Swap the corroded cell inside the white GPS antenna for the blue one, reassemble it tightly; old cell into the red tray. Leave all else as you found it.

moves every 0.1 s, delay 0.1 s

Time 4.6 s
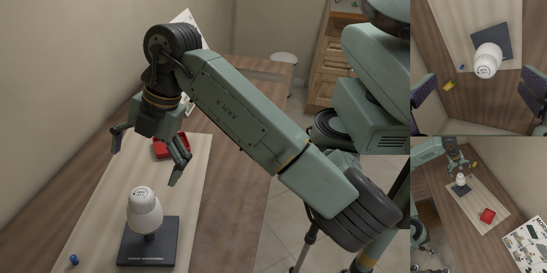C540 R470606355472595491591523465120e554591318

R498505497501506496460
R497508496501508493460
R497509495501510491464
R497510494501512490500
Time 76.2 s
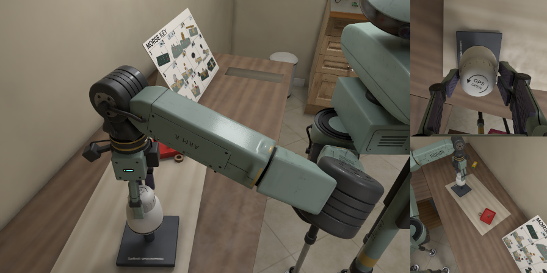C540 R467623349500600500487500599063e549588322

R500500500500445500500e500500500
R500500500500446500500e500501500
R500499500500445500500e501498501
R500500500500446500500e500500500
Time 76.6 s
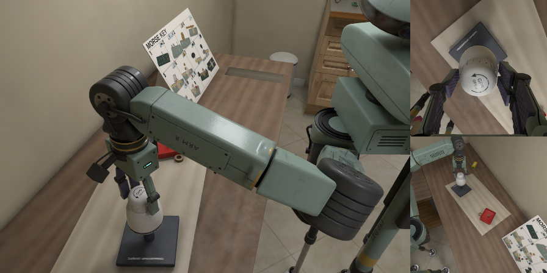C540 R467623349500600500419500559063e549589322

R500500500500446500500e501498500
R500501500500446500500e500500500
R500500500500446500500e500499501
R500500500500446500500e499501500
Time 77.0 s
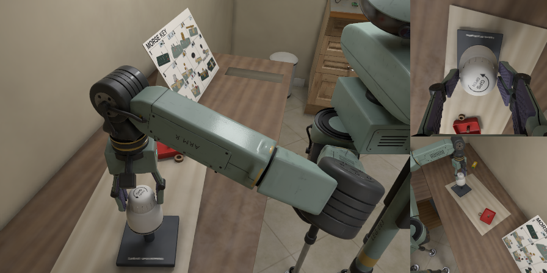C540 R467623350500600500400500492063e549588322

R500500500500450500500e499501499
R500500500500469500500
R500500500500488500500
hold
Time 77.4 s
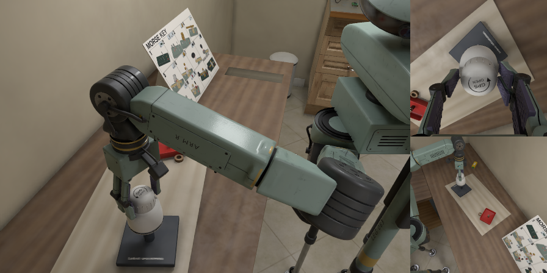C540 R467623349500600500434500425063e549588322

hold
R500500500501506500477
R500500500501514500500
R500500500500531500500
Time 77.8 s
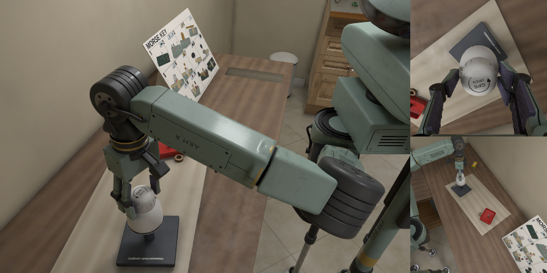C540 R467623350500600500434500425063e549588322

R500500500499546500500e491516495
R500500500500553500500
R500500500500553500500
R500500500500555500500
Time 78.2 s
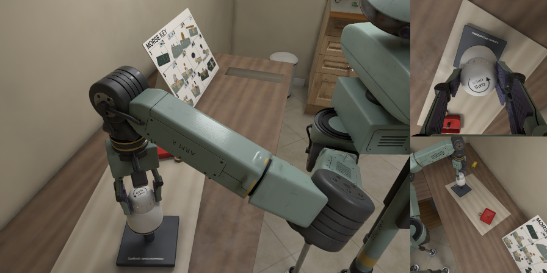C540 R467623349500600500403500475053e546594320

R500500500500554500500e498503499
R500500500500554500500
R500500500500555500500e501498501
R499500500500554500500
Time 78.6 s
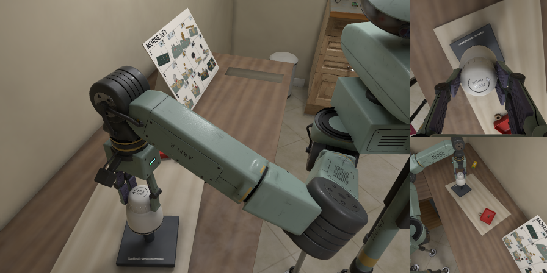C540 R467623349500600500416500554052e544598319

R500500500500553500500e500500500
R500500500500554500500e501498500
R500500500500554500500e499501500
R499500500500554500500e500499501
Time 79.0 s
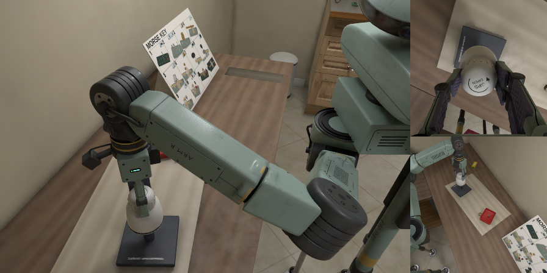C540 R467623349500600500482500598052e545597319

R500500501500554500500
R500500501500553500500e500499500
R500500501500554500500e500499500
R500500501500554500500e500499500
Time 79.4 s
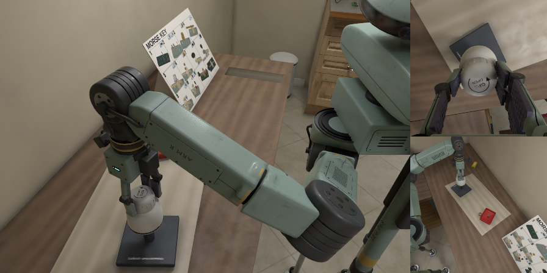C540 R467623349500600500559500581052e544598319

R500500501500555500500e500500500
R500500501500554500500e501497501
R500500501500554500500e501498501
R500500501500554500500e499502500
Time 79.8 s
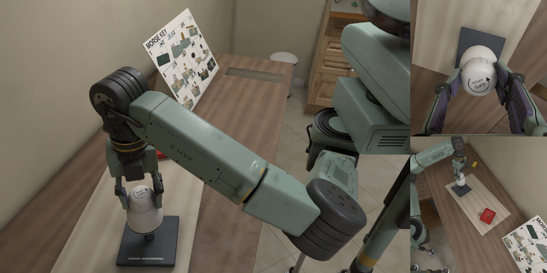C540 R467623349500600500597500523052e544597319

R500500501500555500500e500499500
R500500501500554500500
R500500501500554500500e501499500
R500500500500555500500e501500500
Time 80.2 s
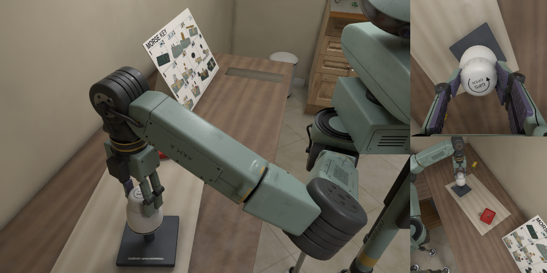C540 R467623349500600500578500437052e544598319

R500500500500554500500
R500500500500554500500e499502500
R500500500500551500500e501498500
R500500500500531500500
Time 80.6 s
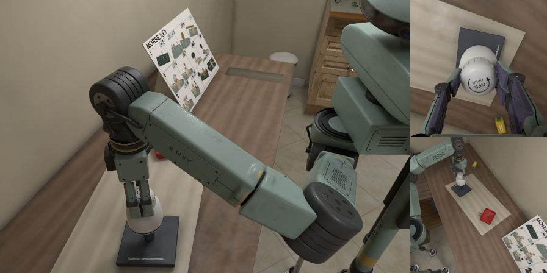C540 R467623349500600500507500400052e544599319

R500500500500511500500
hold
hold
R500500500500495500510
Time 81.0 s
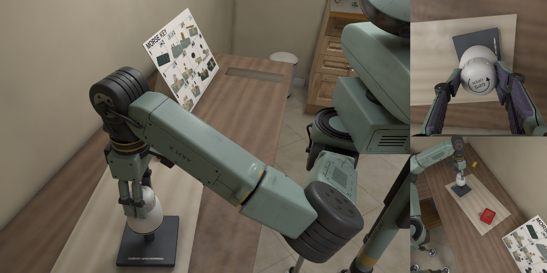C540 R467623349500600500480500402052e544599319

R500500500500486500500
R500500500500470500500
R500500500500455500500
R500500500500447500500
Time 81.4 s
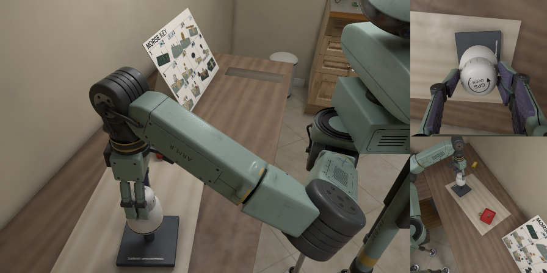C540 R467623349500600500502500400063e544597319

R500500500500445500500e510482506
R501500500500446500500
R501499500500445500500
R500499500500446500500e502496501
